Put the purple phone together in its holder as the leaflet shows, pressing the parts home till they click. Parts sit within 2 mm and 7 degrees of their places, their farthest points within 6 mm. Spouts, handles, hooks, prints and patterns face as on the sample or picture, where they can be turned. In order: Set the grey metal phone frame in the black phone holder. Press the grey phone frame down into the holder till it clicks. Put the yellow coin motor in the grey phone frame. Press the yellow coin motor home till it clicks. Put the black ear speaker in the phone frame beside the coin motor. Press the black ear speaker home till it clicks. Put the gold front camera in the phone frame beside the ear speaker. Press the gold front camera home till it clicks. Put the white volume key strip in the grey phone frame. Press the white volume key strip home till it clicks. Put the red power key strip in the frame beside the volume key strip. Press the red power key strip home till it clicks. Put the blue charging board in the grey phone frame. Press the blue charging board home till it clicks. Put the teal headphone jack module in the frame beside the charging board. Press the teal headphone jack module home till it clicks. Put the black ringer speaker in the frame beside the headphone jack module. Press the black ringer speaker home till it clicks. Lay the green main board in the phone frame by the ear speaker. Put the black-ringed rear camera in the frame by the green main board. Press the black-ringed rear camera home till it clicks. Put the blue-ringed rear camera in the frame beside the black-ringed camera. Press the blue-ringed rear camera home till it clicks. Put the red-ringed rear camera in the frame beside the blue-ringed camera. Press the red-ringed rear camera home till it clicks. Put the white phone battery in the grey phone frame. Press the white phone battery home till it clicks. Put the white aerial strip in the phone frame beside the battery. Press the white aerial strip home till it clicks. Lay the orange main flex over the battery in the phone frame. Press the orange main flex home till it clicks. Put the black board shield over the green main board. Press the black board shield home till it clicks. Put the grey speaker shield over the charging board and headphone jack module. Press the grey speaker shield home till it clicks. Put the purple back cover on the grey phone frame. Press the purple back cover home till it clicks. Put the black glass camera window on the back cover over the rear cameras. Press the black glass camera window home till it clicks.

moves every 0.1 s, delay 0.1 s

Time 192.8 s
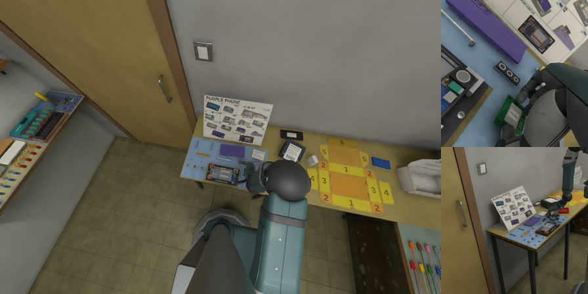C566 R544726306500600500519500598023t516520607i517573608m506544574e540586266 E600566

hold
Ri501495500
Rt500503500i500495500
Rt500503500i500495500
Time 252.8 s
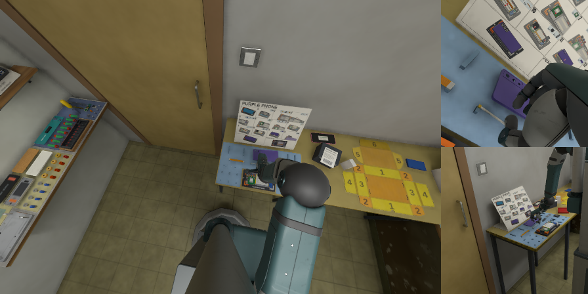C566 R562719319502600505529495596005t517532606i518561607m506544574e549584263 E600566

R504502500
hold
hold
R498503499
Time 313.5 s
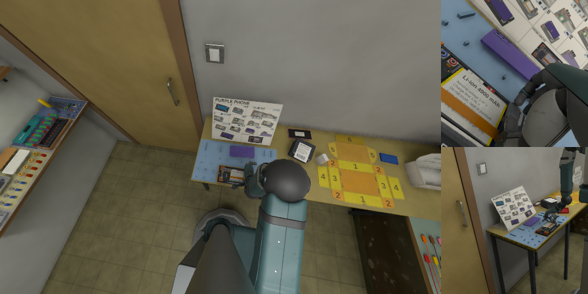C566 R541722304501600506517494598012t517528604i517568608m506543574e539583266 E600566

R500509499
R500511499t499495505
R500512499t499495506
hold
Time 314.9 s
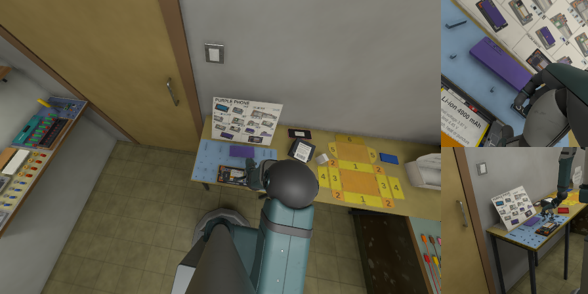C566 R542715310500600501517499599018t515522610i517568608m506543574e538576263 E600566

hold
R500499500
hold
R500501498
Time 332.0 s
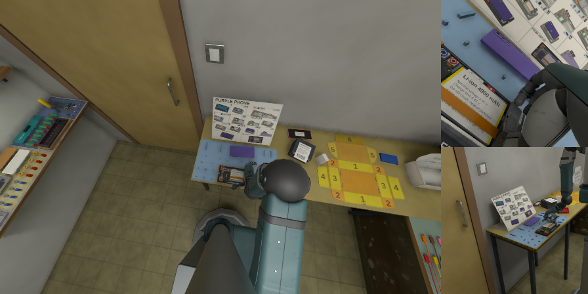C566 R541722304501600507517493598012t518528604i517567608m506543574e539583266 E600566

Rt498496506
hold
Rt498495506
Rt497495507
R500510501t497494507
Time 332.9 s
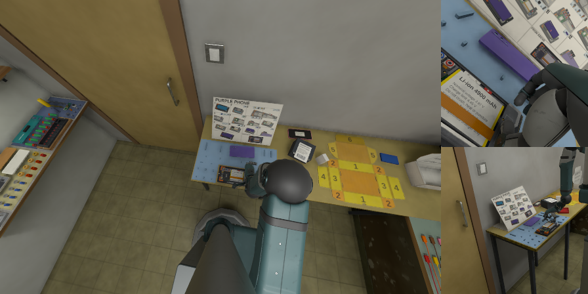C566 R541720304501600504517496598016t516524610i517567608m506543574e538581264 E600566

R502484520497499500500t502503496
R502491519t502504496
R502496511499500500500t502503497
hold
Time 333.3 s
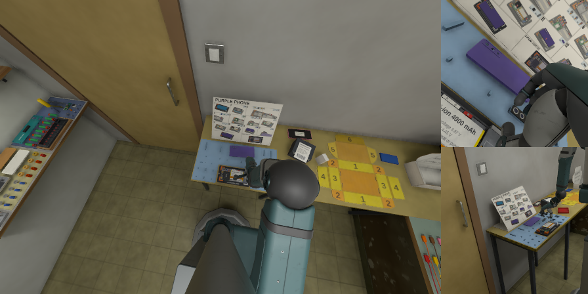C566 R542714311500600501517499599016t516524609i517567608m506543574e538576263 E600566

hold
R500500500
hold
Rt500498503i499504505m500500504
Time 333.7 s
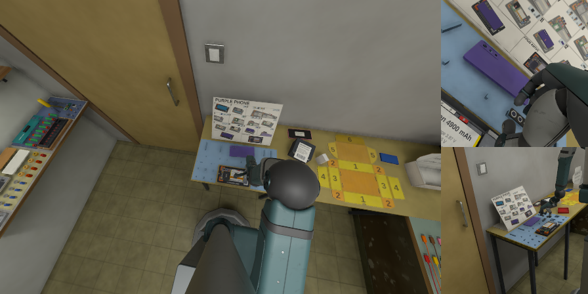C566 R543714313500600501517499599014t517526607i517567608m506543574e538576262 E600566

Rt500488513i499516515m499502521
Rt500474517i501529516m498523542
Rt500468512i503531508m498555544
Rt499474503i505519501m499553527
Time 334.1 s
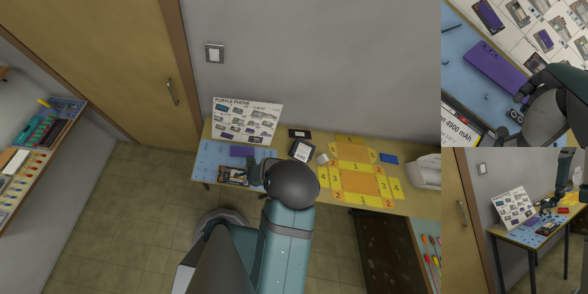C566 R543714313500600501517499599037t518514620i516586624m505547598e538576263 E600566

Rt498487499i504508499m500539508
Rt498495499m500518500
hold
hold
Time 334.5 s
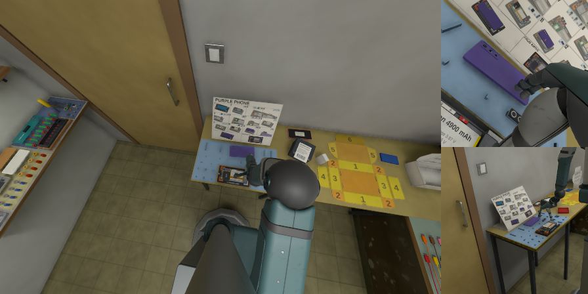C566 R543714313500600501517499599096t516489623i521605624m504603626e538576262 E600566

R498501512500499500500t500504501i500494501m500496500
R497501525500498499500
R495502536500496499500t500505501m500496500
R494503542500496499500t500504501i500498501m500501500
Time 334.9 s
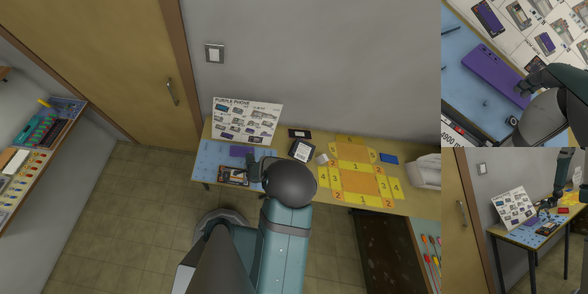C566 R542714318500600500515500599095t516491624i521600625m504603626e537577263 E600566

R495504540500496499500t500509502i500495501m500499500
R496504535500496499500t500502501i500498501
R496505528500497499500t500507501i500496501m500497500
R497506520t500512501i500493501m500495500
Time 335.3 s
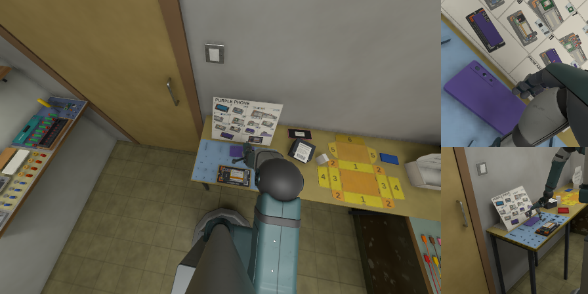C566 R540716335502600500509500600086t516498626i521596626m504602626e535584266 E600566

R498505510501499500500t500516501i500490501m500494500
Rt499491498i500506498m500501500
Rm500503500
Rt500486498m500503500
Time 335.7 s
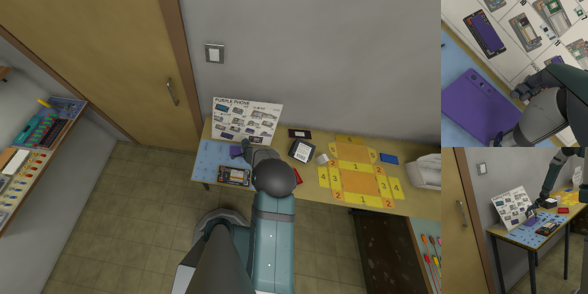C566 R539718341503600500508500600071t515508627i521591627m504597626e534589268 E600566

R500500500
R498503500i500501500
R496507500
R496510500
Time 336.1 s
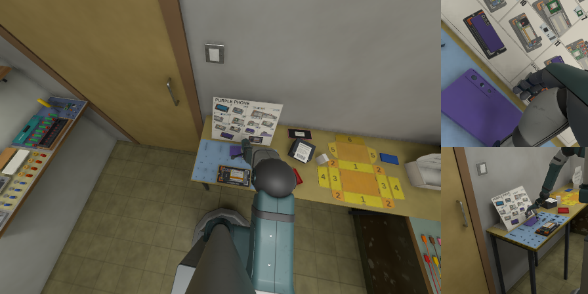C566 R539718341503600500508500600090t515494625i521599625m504600626e534589268 E600566

R498511500
R499509500
R499506500
hold
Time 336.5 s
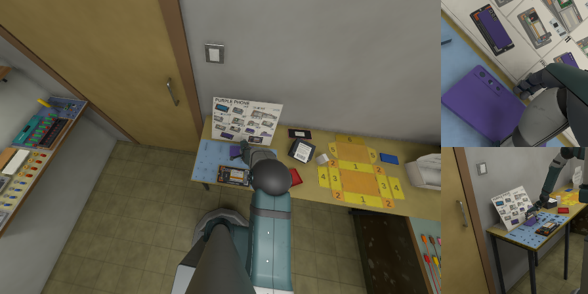C566 R538722341502600500507500600091t515494625i521600625m504600626e534593269 E600566

hold
Rt500504500i500494500m500496500
hold
Rt500504500i500495500m500496500
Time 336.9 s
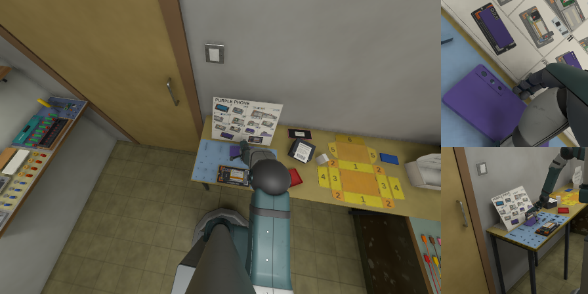C566 R537723341502600500507499600088t515495625i521598625m504599626e534593269 E600566

Rt500504500i500495500m500496500
Rt500504500i500495500m500496500
Rt500504500i500495500m500495500
Rt500503500i500499500m500495500
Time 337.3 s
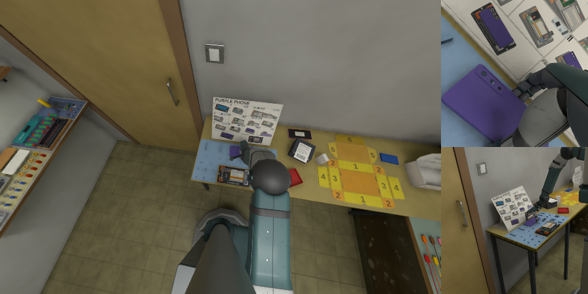C566 R537723341502600500507499600076t515501625i521590625m504593626e534593269 E600566

Rt500498500m500495500
Rm500495500
Rt500507500i500495500m500499499
Rt500515500i500490500m500497499
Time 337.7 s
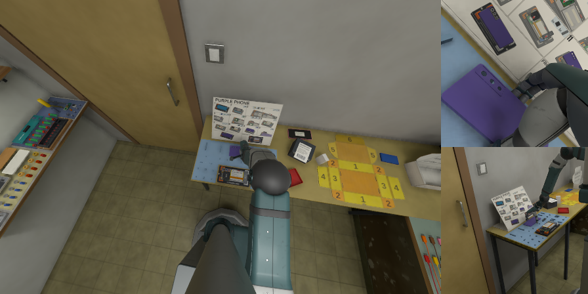C566 R538723341502600500507499600075t516499625i521590625m504588626e534593269 E600566

Rt500521500i500487500m500495499
Rm500494500
R500498500t501520500i499486500m500492500
R500495500
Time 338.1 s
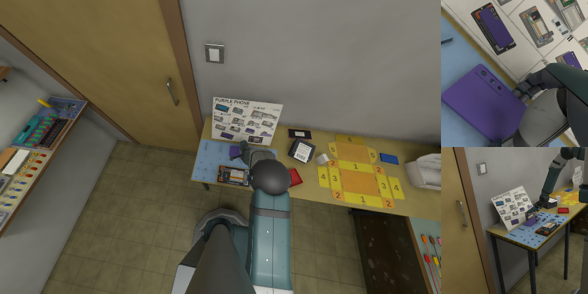C566 R538723341502600500507499600071t515503625i521588625m504588625e534593269 E600566

R500493500
R500491500
R500489498
R499488494
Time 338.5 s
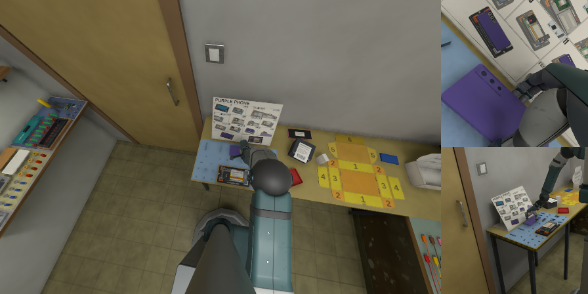C566 R538721341502600500507499600070t515502625i521588625m504588626e533591269 E600566

R498487486
R497487479
R496489474
R495492472499500501500
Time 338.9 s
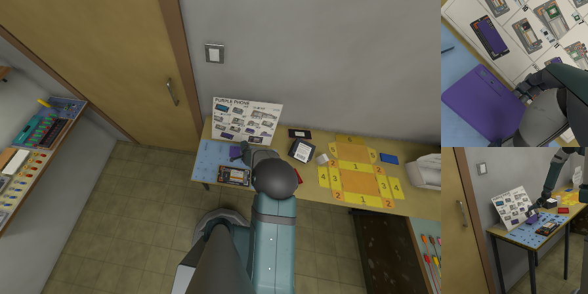C566 R537715335502600501507499600070t515502625i521588625m504588626e533584266 E600566

R495496475
R497498481
R498499489500500500500
hold
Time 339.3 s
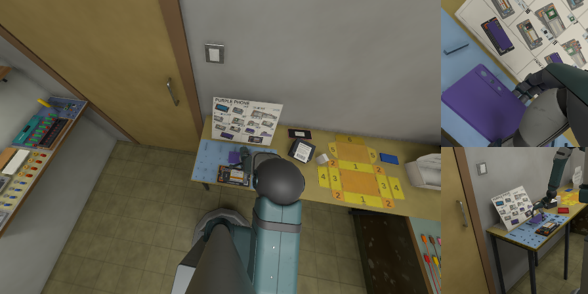C566 R535713325502600500508500600070t515502625i521588625m504588626e533578264 E600566

hold
hold
B496500500
B484500500
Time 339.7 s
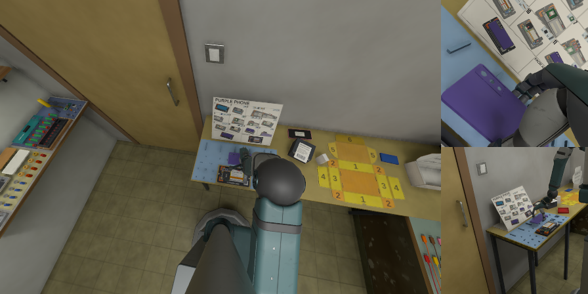C566 R535713324502600500508500600070t515502625i521588625m504588626e533578264 E600566

B471500500
B467500500
B476500501
hold
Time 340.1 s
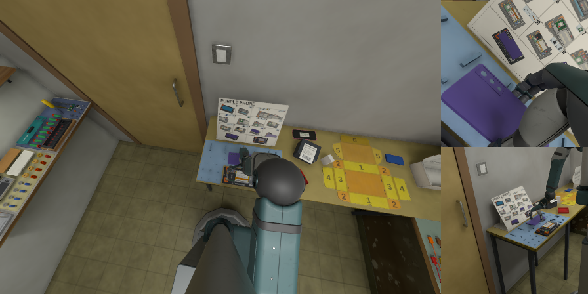C566 R535713324502600500508500600070t515502625i521588625m504588626e534578264 E600566

hold
hold
hold
hold
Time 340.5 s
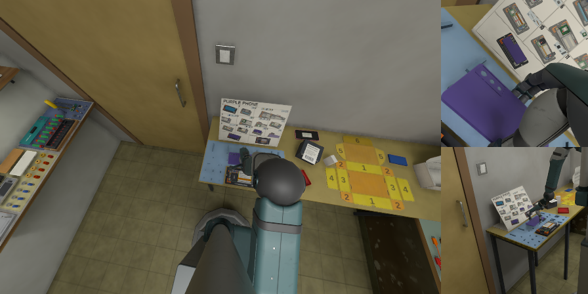C566 R535713324502600500508500600070t515502625i521588625m504588626e532578264 E600566

hold
hold
hold
hold
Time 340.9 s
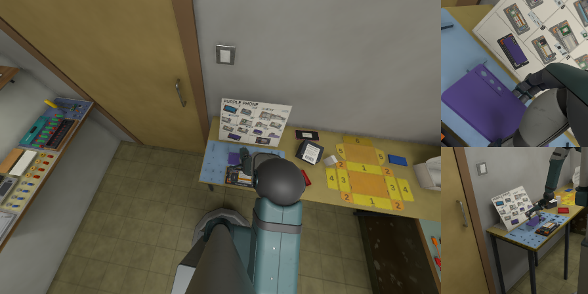C566 R535713324502600500508500600070t515502625i521588625m504588626e532578264 E600566

R500500489
R501501476500501500500
R501502466
R501502461500502500500
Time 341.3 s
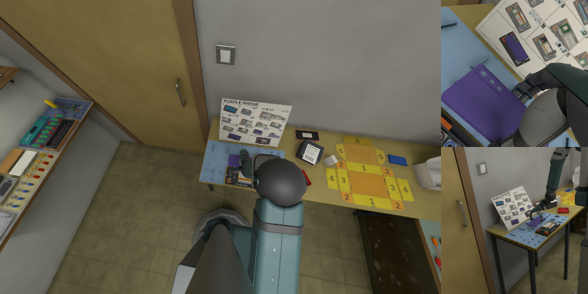C566 R535713319502600500508500600070t515502625i521588625m504588626e533577263 E600566

R501504463
R501505467500502500500
R501506474
R501507481499501500500
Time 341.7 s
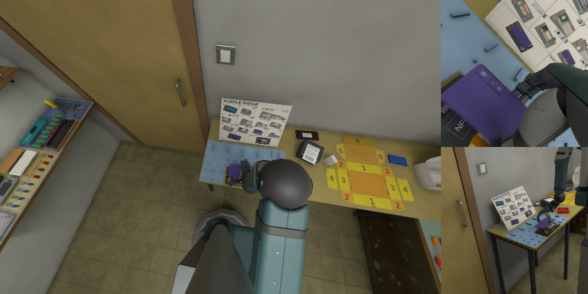C566 R535715304501600501510499599070t515502625i521588625m504588626e534575263 E600566

R500505490
hold
R500500499
hold
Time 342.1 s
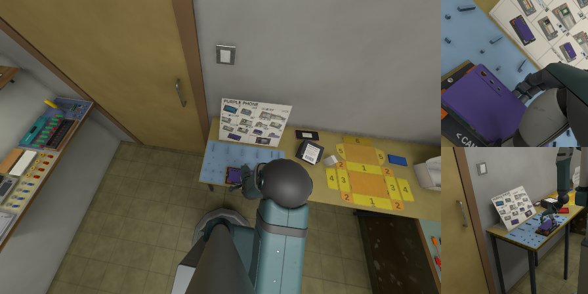C566 R536717299501600500511500599070t515502625i521588625m504588626e535576263 E600566

R500500500t502520499
R500503500
R500506500
R501506500
R501504500t501515501i500490500m500495500
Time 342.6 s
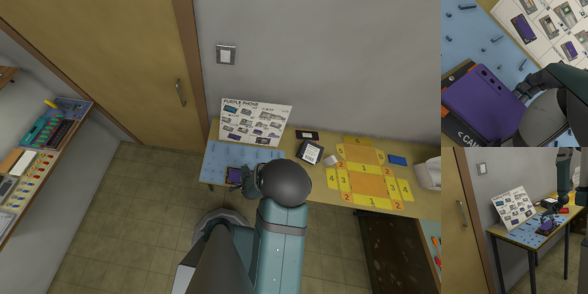C566 R536718299501600500511500599070t516502624i521588625m504588626e535577264 E600566

R500503500t500505500i500497500m500498500
Rt500499500i500501500m500501500
Rt500497500i500503500m500503500
Rt500496500i500505500m500505500
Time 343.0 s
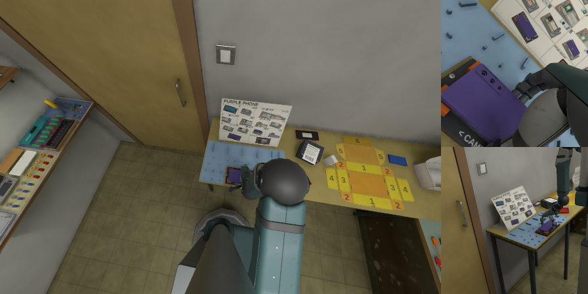C566 R536719299501600500511500599073t516501624i521589625m504588626e535579264 E600566

Rt499495500i500507500m500507500
Rt499499500i500505500
Ri500502500
R500499500
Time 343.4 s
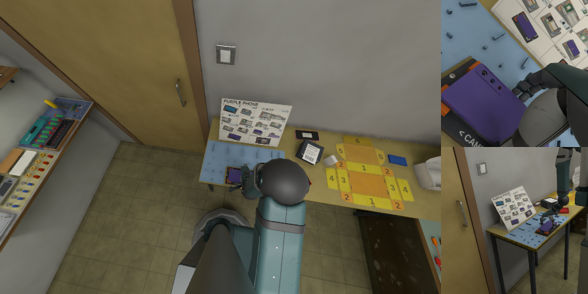C566 R536719299501600500511500599084t516496624i521596625m504595626e535579264 E600566

R500496500
R500494499
R500492499
R500491501
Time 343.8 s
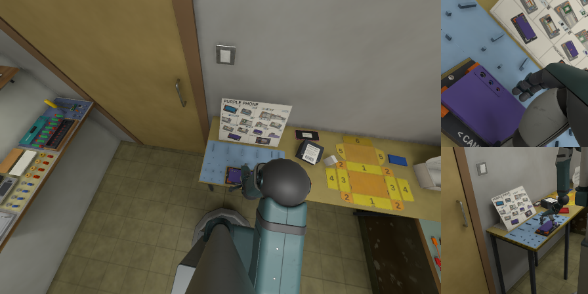C566 R536718299501600500511500599083t515497624i521596625m504596626e535577264 E600566

R501492508501501500500
R503494514503501500500
R504496521504501500500
R504498524504501500500
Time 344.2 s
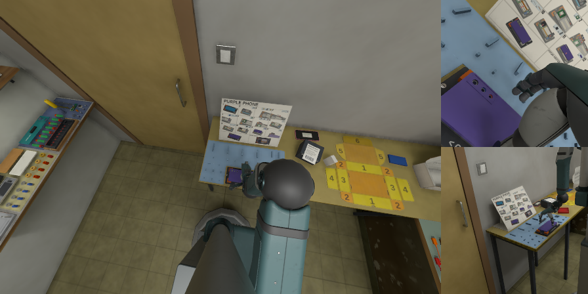C566 R536715302501600502512498599083t515497624i521596625m504596626e535575263 E600566

R504501520503500500500
R503503514502500500500
R502506507
R501508501501500500500
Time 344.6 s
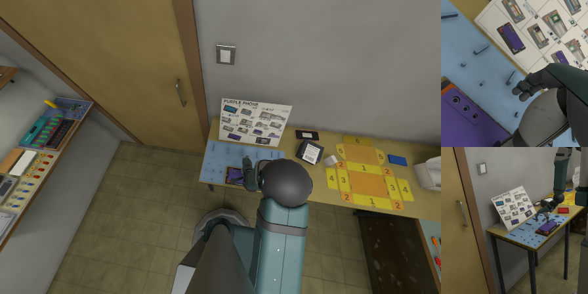C566 R538715311501600506513494599083t515497624i521596625m504596626e535577263 E600566

R500508499
R500509498
R500512497
R500513496t500501501
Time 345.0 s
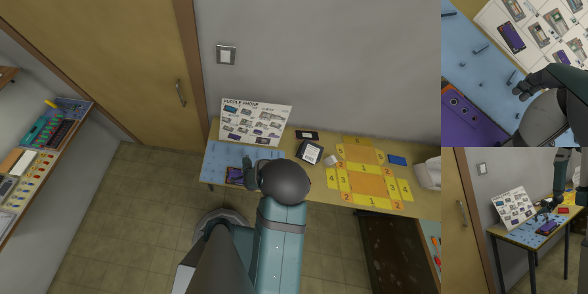C566 R538717312501600506513494599084t515497624i521596625m504596626e536579265 E600566

R500513496t500502501
hold
hold
R501504499501500500500
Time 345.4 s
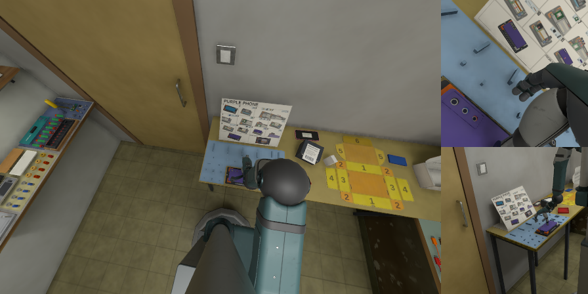C566 R538717312501600504513496599084t515497625i521596625m504596626e536579265 E600566

R502497503500500500500
R503492510500500500500
R503490513499500500500
R501493509499500500500t500499500
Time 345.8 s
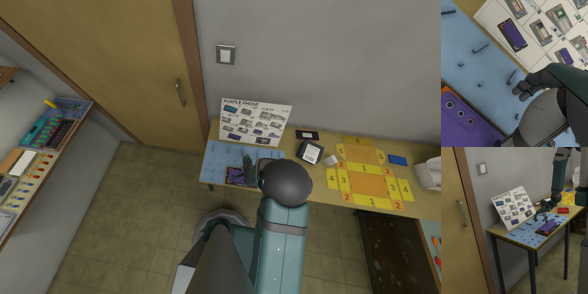C566 R538715313500600501513499599082t515499625i521596625m504596626e535577263 E600566

hold
hold
hold
hold
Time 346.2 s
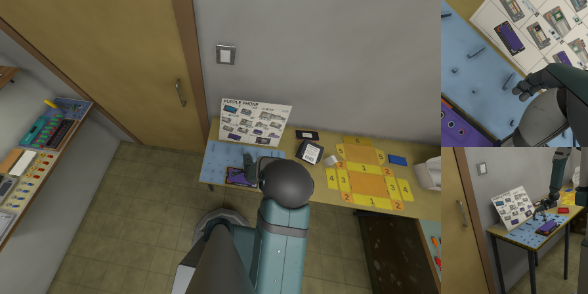C566 R539714316500600500513500599083t515498625i521596625m504596626e535576263 E600566

Rt500499500i499501500m500494499
Rt500496500i497505500m500472491
Rt501493499i496508499m501457474
Rt501492498i496507498m502460458
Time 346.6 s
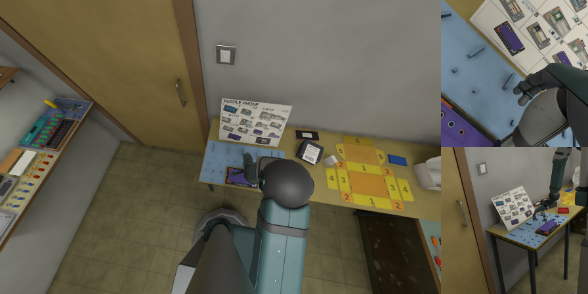C566 R539714316500600500513500599079t515494625i519600625m504576620e535576263 E600566

Rm502477461
Rt500497499
Ri499503499m501497491
Rm500499496
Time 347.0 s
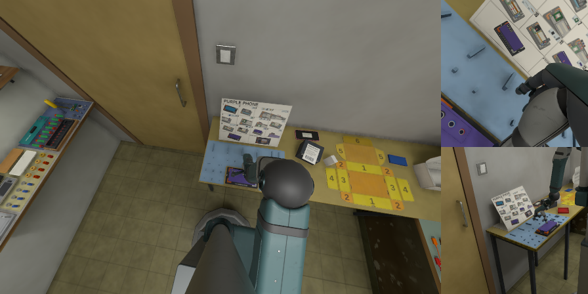C566 R539714316500600500513500599070t515488623i516602625m506544577e535576263 E600566

hold
R501500502t500514501i500488501m500500499
R502501507t500517500i500488502
R502502510t500514497i500487498
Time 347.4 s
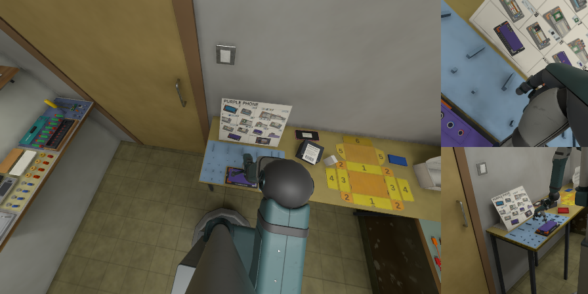C566 R539714316500600500513500599059t516496624i515597626m506544574e535576263 E600566

Rt500510492i500489490
R500500502t500512484i500488484
Rt501511486i501490485
Rt500511491i501490492
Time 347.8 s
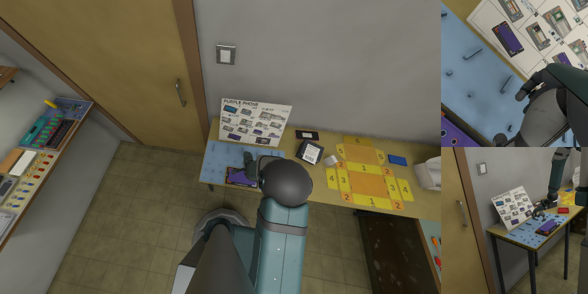C566 R539714319500600500513500599033t516513612i516580613m506544574e536577264 E600566

Rt500510496i501490497
Rt500505499i500495500 B506500500
Ri501495500 B520500500
B536500500
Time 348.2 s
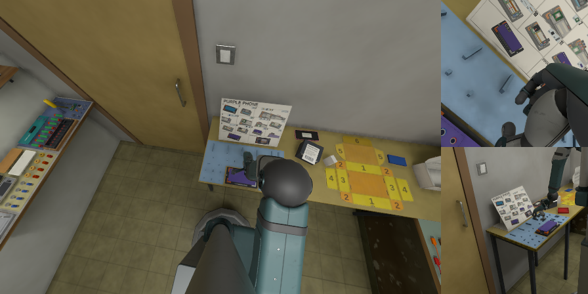C566 R540714318501600500513500599019t516523606i517570608m506544574e536577263 E600566

R503500499500501501500 B545500500
Rt501503500 B543500500
B532500500
Rt500501500i500499500 B515500500
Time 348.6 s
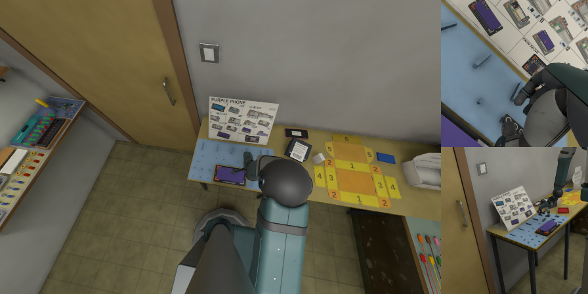C566 R539714319500600500514500599016t517524607i517568608m506544574e533577264 E600566

Rt500501499i500497499m500500499
Rt500501500i500499500m500500501
Ri500501500m500500501
hold
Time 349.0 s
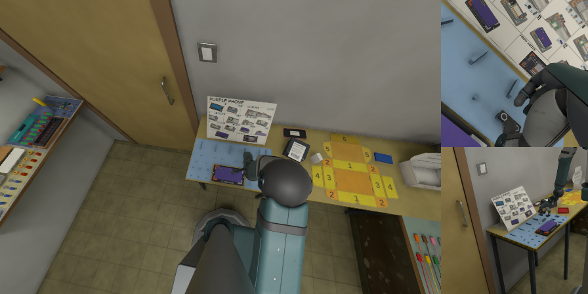C566 R539714319500600500514500599013t517526606i518566608m506543574e536577263 E600566

hold
hold
R510506505500501500500
R520512511500503499500
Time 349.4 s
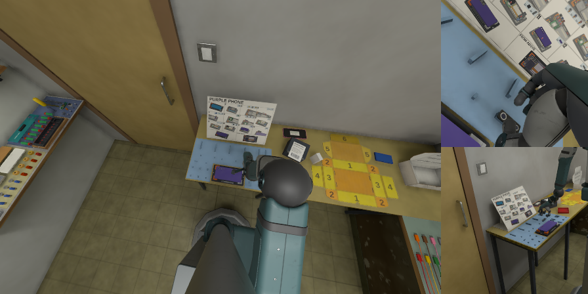C566 R540714319500600500514500599014t517527607i517567608m506543575e536577264 E600566

R520516511
R514515508500502499500
R507509504
hold
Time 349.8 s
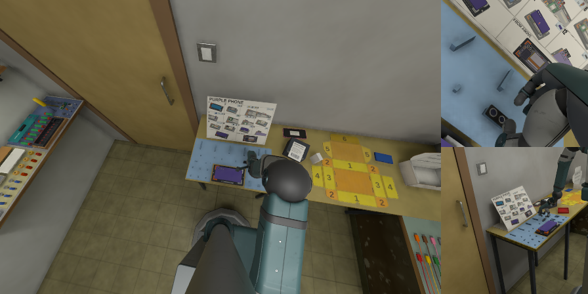C566 R547721323501600499517500598014t517527607i517567608m506544575e540584265 E600566

hold
hold
R499503499500500500500
R497507499
R496510499
